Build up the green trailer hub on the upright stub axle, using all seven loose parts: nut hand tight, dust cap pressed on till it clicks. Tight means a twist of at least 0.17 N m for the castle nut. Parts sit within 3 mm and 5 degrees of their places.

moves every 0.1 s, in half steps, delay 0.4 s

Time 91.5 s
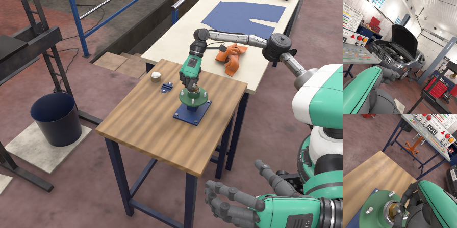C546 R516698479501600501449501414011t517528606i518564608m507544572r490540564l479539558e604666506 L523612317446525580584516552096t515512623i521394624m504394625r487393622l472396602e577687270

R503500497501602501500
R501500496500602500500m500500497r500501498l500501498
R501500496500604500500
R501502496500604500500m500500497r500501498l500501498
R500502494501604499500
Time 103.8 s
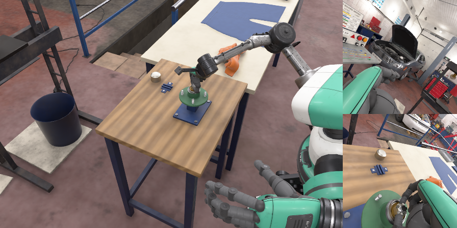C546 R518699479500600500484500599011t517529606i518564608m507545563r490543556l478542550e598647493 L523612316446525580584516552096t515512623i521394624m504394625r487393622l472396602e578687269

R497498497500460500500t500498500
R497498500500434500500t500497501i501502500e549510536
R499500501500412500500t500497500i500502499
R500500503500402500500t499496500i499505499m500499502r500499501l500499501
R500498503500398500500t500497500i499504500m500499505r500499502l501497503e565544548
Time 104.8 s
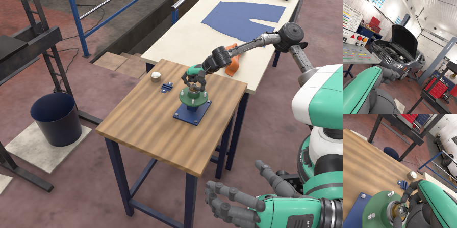C546 R517699478501600500415500553019t516524606i517571608m507544565r490543557l478540552e613654506 L523612316446525580584516552096t515512623i521394624m504394625r487393622l472396602e577687269

R497500500497398500500l500500502
R497500500497398500500r500501501
R499500499500398500500r500501501e432508479
R498500496500398500500r500501501
R498498496499398499500
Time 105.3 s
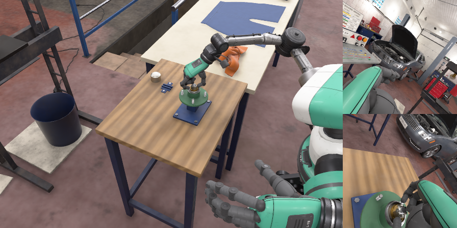C546 R516699478500600501407501463019t517523607i517571608m507544574r490539564l479539558e618663511 L523612316446525580584516552096t515512623i521394624m504394625r487393622l472396602e577687270

R500502497499398499500e404498443
R501500496499404499500
R501498496501440499500
R501500496501478499500
hold
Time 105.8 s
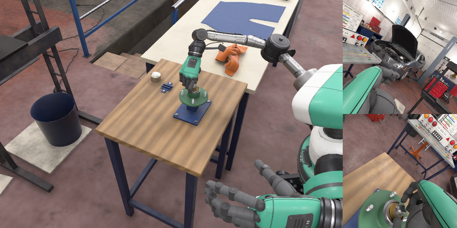C546 R516698478500600500474500403019t517523607i517571608m507544574r490540566l479539559e600666504 L523612316445525580584516552096t515512623i521394624m504394625r487393622l472396602e577687270

hold
R501500501
hold
R501500501
hold
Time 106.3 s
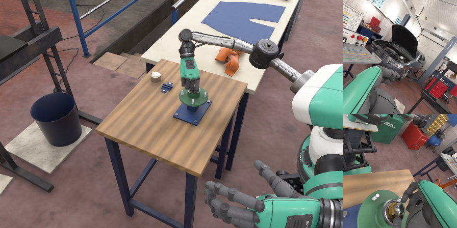C546 R516698478500600500519500402019t517523607i517571608m507544574r490540566l479539559e588666495 L523612316446525580584516552096t515512623i521394624m504394625r487393622l472396602e577687270

R500500503
hold
hold
hold
R501498499500496500500t501505500i501495500
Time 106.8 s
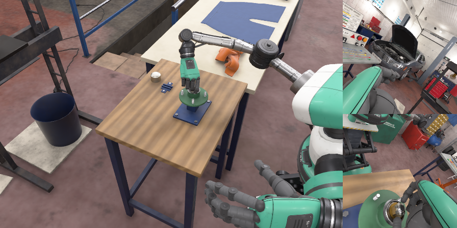C546 R516699478500600500519500402019t517523607i517571608m507544574r490540566l479539559e588666495 L523612316446525580584516552096t515512623i521394624m504394625r487393622l472396602e577687270

R503498500500492500500
R500500500500492500500i500495500
R500500500500498500500i501495500
R500500500500522500500t499499500i500495500
R500500503500552500500t499498499i500499499
R500500503500576500500t500507497i501493496m500500499r500500499l500500499e575496554
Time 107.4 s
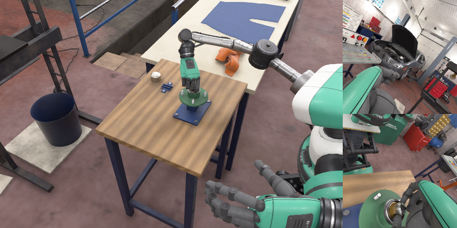C546 R516699478500600500522500403013t518527607i518566608m507544574r490540566l479539559e587666494 L523612316446525580584516552096t515512623i521394624m504394625r487393622l472396602e577687270

R502498504500590500500t501515493i503486491m500500497r500500497l501500497
R502498504499596501500t502520491i504481488
R503498503499596501500m500500497r500500497l501501497
R504498501499596501500t502521490i505479488m500500497r500500497e575492527
R503498500499596501500m500500497l500500498
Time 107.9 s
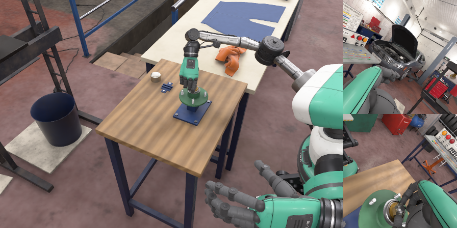C546 R516699478500600501482501402011t517528606i518563608m507544573r490540565l479539559e595666501 L523612316446525580584516552096t515512623i521394624m504394625r487393622l472396602e577687270

R504498498499596501500m500500497r500500497l500500498
R504500498499596501500e536478502
R504500496500596500500i505479486m500500497r500501497l500501498
R503500494500596500500
R503500494500596500500m500500497l500501498
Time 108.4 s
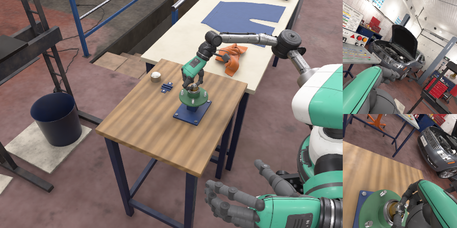C546 R516699479500600500413500451010t518529607i518563608m507544568r490540560l479539555e615665510 L523612317446525580584516552096t515512623i521394624m504394625r487393622l472396602e577687270

R501500493500594500500m500501498r499501499
R500500494501580501500
R498500493503566500500
R498500493501556499500r500501499l500501500
R497500494500550500500
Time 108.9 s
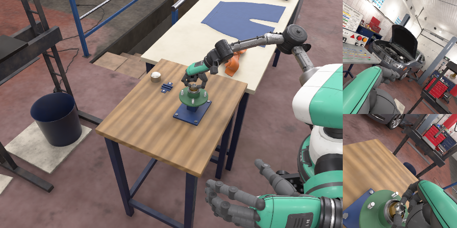C546 R517699480500600499406500535010t518529607i518563608m507544564r490541557l479541552e618658509 L523612317446525580584516552096t515512623i521394624m504394625r487393622l472396602e577687270

R497500494500544500500
R497500494501540499500
R495500493501534499500
R494500495500526500500
R496500496500514500500
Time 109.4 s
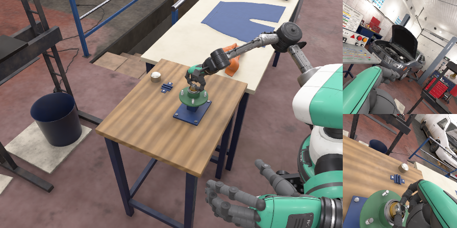C546 R518699479499600500439500579010t517529607i518563609m507545563r490542556l478542551e609652503 L523612317446525580584516552096t515512623i521394624m504394625r487393622l472396602e577687270

hold
hold
R496500496500512500500
R496502496500520500500
R496502496500520500500
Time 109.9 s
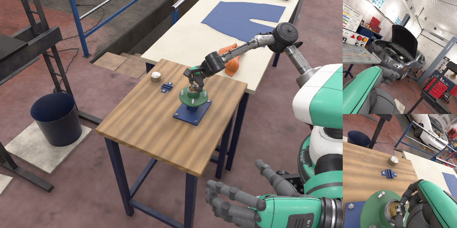C546 R518699479499600500458500591010t515529607i517564609m507545563r490543556l478542551e603650499 L523612317446525580584516552096t515512623i521394624m504394625r487393622l472396602e577687270

R496502496501514499500
R496502496500510497500
R496502496499508499500
R496502496500506500500
hold
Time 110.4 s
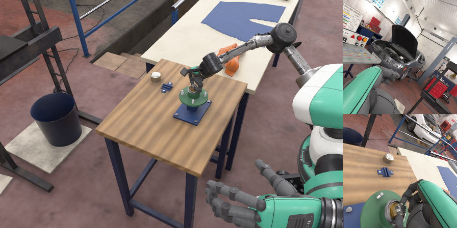C546 R518699479499600500468500595011t514529607i517564609m507545563r490543556l478542551e601650497 L523612316446525580584516552096t515512623i521394624m504394625r487393622l472396602e577687270

hold
R497502497500510500500e491492489
R497502497500518500500
R496502496500518500500
R496502496501514499500t507521489
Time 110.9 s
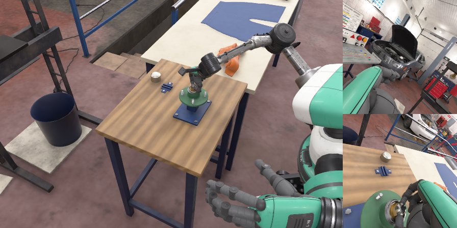C546 R518699479500600500472500596011t514529607i517564609m507545563r490543556l478542551e600650496 L523612317446525580584516552096t515512623i521394624m504394625r487393622l472396602e577687270

R497502497501510499500
R497502497500508500500
hold
hold
R497502497500514497500
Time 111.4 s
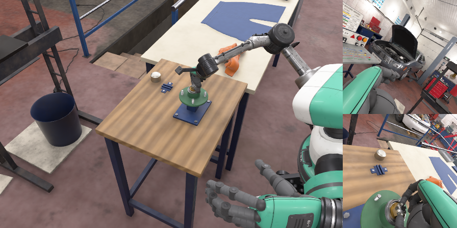C546 R518699479500600500484499599011t513529607i517564609m507545563r490543556l478542551e598648494 L523612317446525580584516552096t515512623i521394624m504394625r487393622l472396602e577687270

R497502497500524497500
R497502497500524500500
R497502497500520500500t509521488
R497502497500516500500
R497502497500512500500
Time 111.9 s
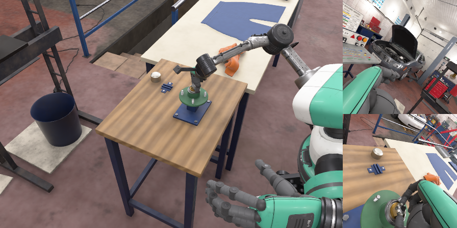C546 R518699479500600500491500600011t513529607i517564609m507545563r490543556l478542551e596648493 L523612316446525580584516552096t515512623i521394624m504394625r487393622l472396602e577687270

hold
hold
R497502497501518499500
R497502497501532499500e475496474
R494502497499534499500e477488469
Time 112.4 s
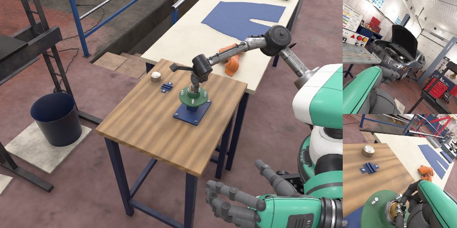C546 R518699479499600500505500600011t513529607i517564609m507545563r490543556l478542551e594649491 L523612316446525580584516552096t515512623i521394624m504394625r487393622l472396602e577687270

R496502499500528500500
R496500499500520500500e486492479
R494500500500514500500
R493500499500508500500
Rt511521488i505479486
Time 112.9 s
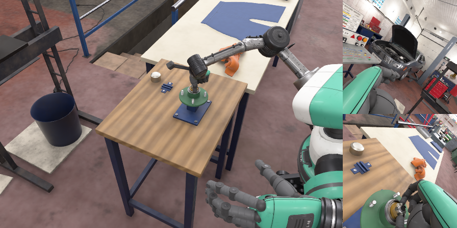C546 R518699479500600500523500597011t512529607i517564609m507545563r490543556l478542551e591647487 L523612316446525580584516552096t515512623i521394624m504394625r487393622l472396602e577687270

hold
R492500500500502500500
hold
Rt508517493i503483491
Rt503506498i501494498
R492496500t500499500i500501500
R492490500t500498500
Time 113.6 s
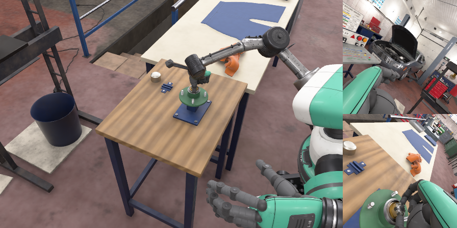C546 R519699479500600500531500595010t513529607i517564609m507545563r490543556l478542551e589647485 L524612316446525580584516552096t515512623i521394624m504394625r487393622l472396602e577687270

R493482502t500497500i500502499
R492468512503498506500t500497500i500501499
R486460528505496513500t500494501i499505499m500500502r500499501l500499501
R474476552507494522500t502494499i499507499m500499506r500497503l500500503
R462498571510494531500t503497499m500500506r500498506l501498505
R457514580513492533500t503500499i500502500m499500506l500499503e526510531
R454520580512490535500m499499505r500500503l501498503e526512531
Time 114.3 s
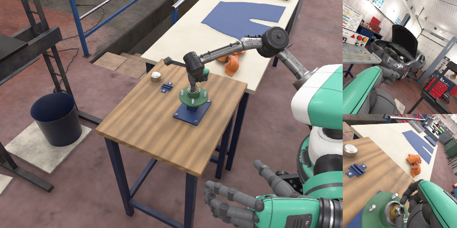C546 R516695479498600501530500595015t512526607i517566609m507545563r490543556l478542551e589646484 L523612316446525580584516552096t515512623i521394624m504394625r487393622l472396602e577687269

R456524579510490533500t501500500i500499500m500499504r500500502l501499503e523530540
R457526580509492535500r500500502l501499503e518544543
R456530582510492536500r500500502
R456534579510490536500m500500501r500500502l500500501
R456536576507490536500l500500501
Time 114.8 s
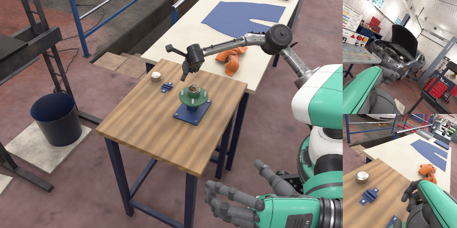C546 R505694497473596507524500597022t516521607i517573608m506544572r490540562l478540556e595647491 L523612316446525580584516552096t515512623i521394624m504394625r487393622l472396602e577687270

R454538575507490536500e511550529
R456542573508492536500e507554525
R458546567506492535500
R464548551504492531500
R472538534503494524500e499546510
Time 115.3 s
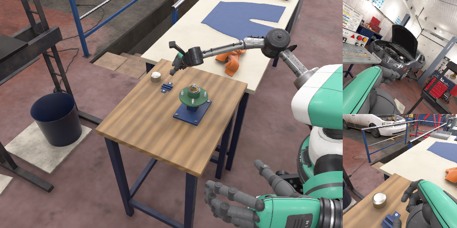C546 R492702517444582509516500599022t516521607i517572608m506543574r490540565l479539559e599658500 L523612316446525580584516552096t515512623i521394624m504394625r487393622l472396602e578687270

R485524516e497534506
R497508506500500506500e500512503
hold
hold
hold
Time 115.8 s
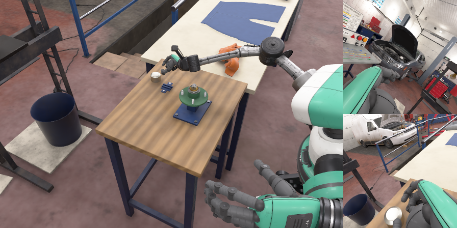C546 R480712532423564507509500600022t516521607i517572608m506543574r490540566l479539560e599670504 L523612316446525580584516552096t515512623i521394624m504394625r487393622l472396602e577687270

hold
Rt501500501i500501502m500500501
Rt501495508i500508510m499501511
Rt501484516i501520516m498514534
R500500500t501473515i505527513m499537546
Rt498473507m501557536
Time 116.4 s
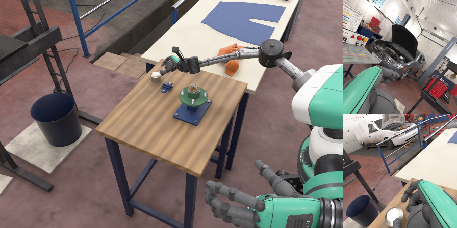C546 R479713533422562507509500600022t516521607i517572608m506543574r490540566l479539560e599672505 L523612316446525580584516552096t515512623i521394624m504394625r487393622l472396602e577687270

Rt498484501i506508501m502547515
Rt498493498i503504499m501527501
Ri502503499
hold
R497506500t500506501i500496500m500494500
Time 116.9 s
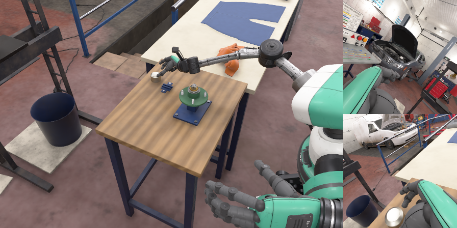C546 R479713533422562507509500600081t517495624i520601625m505579624r490540566l479539560e599672505 L523612316446525580584516552096t515512623i521394624m504394625r487393622l472396602e577687270

R492518503t500512501i500490500m500488500
R485530505t500517501i500491499m500488500
R482538508t500514500i501494498m500488500
R481536507t500507500i501493499m500495500
R483530504t500503500m500495500
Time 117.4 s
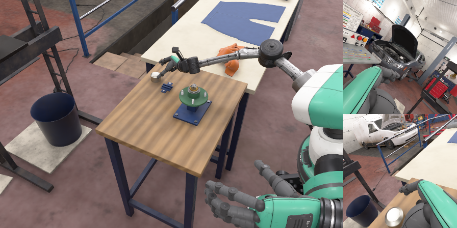C546 R479714533422562507509500600096t515490623i523602626m506604625r490540566l479539560e598672504 L523612316446525580584516552096t515512623i521394624m504394625r487393622l472396602e577687270

R489520501t500505500i500497500m500498500
R496510502t500511500i499496501m500495500r500501499l500501498
Rt500501500i500498500m500499500r500500501l500501500
Rt500496500i500499500m500499500r500500501l500500501
Ri500501500
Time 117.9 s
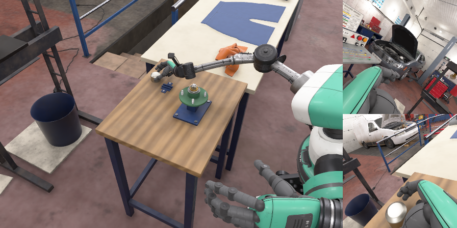C546 R474723534422562506508500600066t515507624i524587625m506589625r490540566l479539560e593677501 L523612316446525580584516552096t515512623i521394624m504394625r487393622l472396602e577687270

hold
hold
R501496499
hold
R500498500
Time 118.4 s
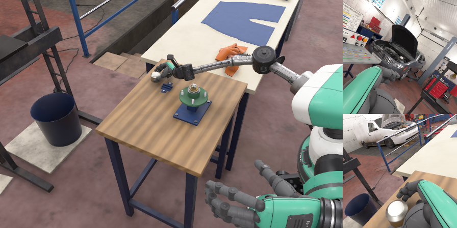C546 R474724534422562507509500600061t515509624i524585625m506586625r490540566l478539560e592678501 L523612316446525580584516552096t515512623i521394624m504394625r487393622l472396602e577687270

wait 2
Rt500504500i500498500m500497500
Rt500506500i500495500m500495500
Rt500506500
Rt500505500i500495500m500495500
Rt500504500i500495500m500495500
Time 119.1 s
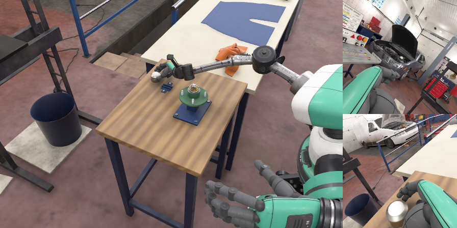C546 R474724534422562507509500600062t515508624i524585625m506586625r490540566l478539560e592677501 L523612316446525580584516552096t515512623i521394624m504394625r487393622l472396602e577687270

Rt500504500i500495500m501495500
Rt500505500i500498500m500498500l501500499
Rt501517498i499494499m500494498r500500497l501500497
Rt502527494i499489498m500489497
Rt502529493i499487497m500487496r500500497l501500497
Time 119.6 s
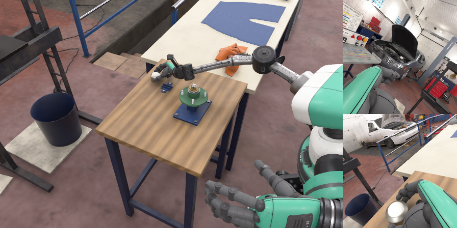C546 R474724534422562507509500600050t515514624i524579626m506579625r490540566l478539560e592677501 L523612316446525580584516552096t515512623i521394624m504394625r487393622l472396602e577687270

R500498500t502529492i499484497m500485496r500500497l501500497
R500492500t502529493r500500497
R500484500r500500497l500500498
R501474499t501528493i498487498m500484496r500500497l500500498e506484500
R504466496500498500500e509478502
R513448485500488500500i497489498r500501498l500501498
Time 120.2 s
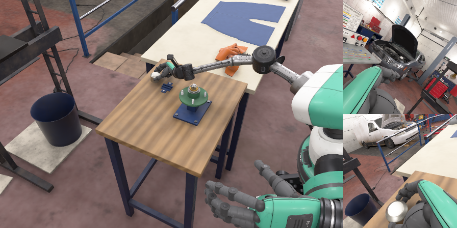C546 R474724534422562507509500600046t516517624i524578625m506578625r490540562l479539556e592677501 L523612316446525580584516552096t515512623i521394624m504394625r487393622l472396602e577687270

R524434473500480500500
R536424460500474500500
R544428448500470500500r499501499l500501499
R548434441500468500500e575482530
R551442435500468500500e575486522
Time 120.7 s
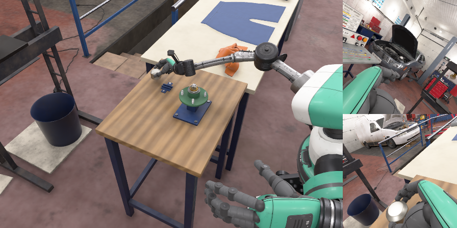C546 R475716532421562504505500600044t515518624i525575625m506579625r491540558l479540553e595673502 L523612316446525580584516552096t515512623i521394624m504394625r487393622l472396602e577687270

R553446432500468500500r500501499l500501499e572492519
R556454429499468499500
R554456428500468500500
R556460426500468500500
R557466425500468500500
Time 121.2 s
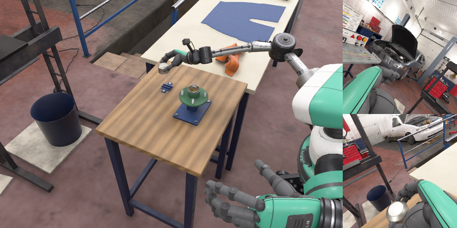C546 R486698518423561484479500598044t515518624i524575625m505579625r490541557l478541551e613668511 L523612316446525580584516552096t515512623i521394624m504394625r487393622l472396602e577687270

R558472423499466499500
R558478421499466499500
R558486423499468499500
R549496434500474500500
R537502450500480500500
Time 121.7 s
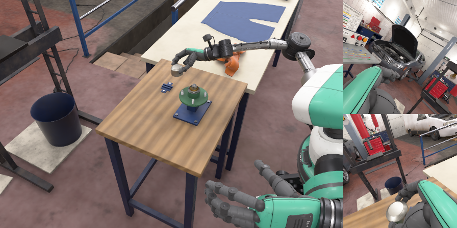C546 R502687499430561464453499588044t515518624i524575625m505579625r490542556l478542551e629671515 L523612316446525580584516552096t515512623i521394624m504394625r487393622l472396602e577687270

R520504472499488499500
R508502491
hold
hold
R503500497499500507500t502533490i498486497m501481494r500501500
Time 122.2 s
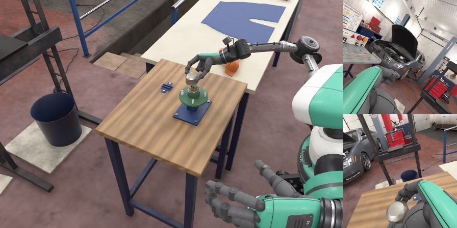C546 R517684481441562448433499574044t516518624i524575625m505579625r490542556l478542551e640676516 L523612316446525580584516552096t515512623i521394624m504394625r487393622l472396602e577687270

R507504495499500513500t503537487i498483496m500479493
R508508497498500511500t503538487m500478493
R506510497
R501516499
R500520500
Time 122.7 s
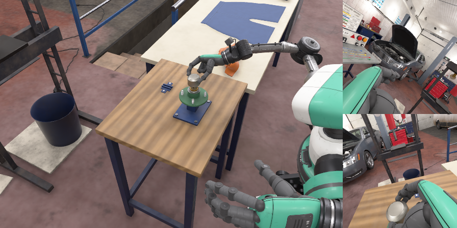C546 R518684479441560446432499573044t516518624i524575625m505579625r490542556l478542551e641677516 L523612316446525580584516552096t515512623i521394624m504394625r487393622l472396602e577687270

R500524500
R500526500
R500522500
R501516501
R503512500
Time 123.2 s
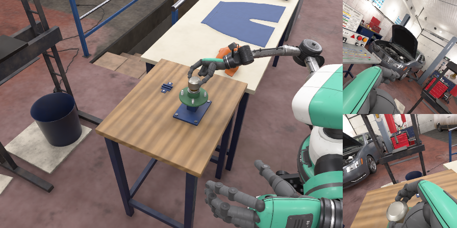C546 R519688479439557445432497573043t516519624i525574625m505579625r490543556l478542551e644680516 L523612316446525580584516552096t515512623i521394624m504394625r487393622l472396602e577687270

R501514499
R500518500500500500500
R500520500
R499514499
R499508499
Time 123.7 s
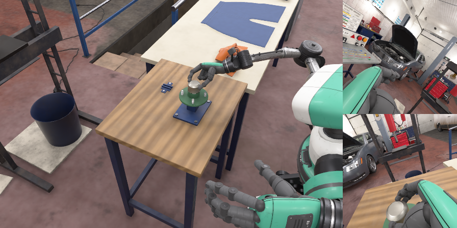C546 R519692479438556445432496573043t516519624i525574625m505579625r490543556l478542551e645681516 L523612316446525580584516552096t515512623i521394624m504394625r487393622l472396602e577687270

R499502499
R499498499
hold
hold
R500496500t502536488i496484497m501478493
